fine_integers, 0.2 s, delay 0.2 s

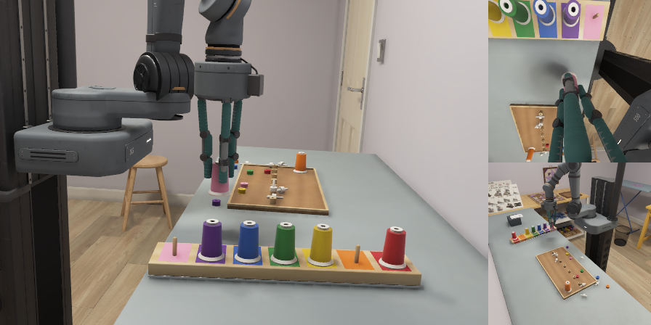R 349 -106 130, 1 1 -100, -68 -74 -1, 31. Base. Camera 431 -923 335, -5 97 -22, 100 6 5
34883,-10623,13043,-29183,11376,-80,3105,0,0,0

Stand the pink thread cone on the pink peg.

31131,-20281,13116,-27718,14900,-73,2629,-2,24,0
